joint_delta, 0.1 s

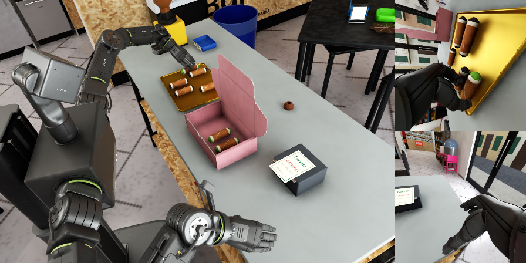R joints 128 87 -111 130 72 -67 88, 470 -300 161, 25 43 -87, 87 -50 0, 81, tips 13 -10 103, 18 89 104, 3 90 105, -11 90 102, -24 88 86. L joints -31 108 -11 53 3 69 30, 446 633 42, 56 14 -82, -24 97 0, 42, tips 12 -12 105, 17 -66 106, 3 -66 105, -11 -66 102, -23 -68 92. Torso joints 612. Base. Camera 373 -612 812, 3 71 -70, 98 -17 -13

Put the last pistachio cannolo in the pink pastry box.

Rt500500500i500500500m500500500r500500500l500500500 L420492559480514495482500t500500500i500500500m500500500r500500500l500500500 B500500500
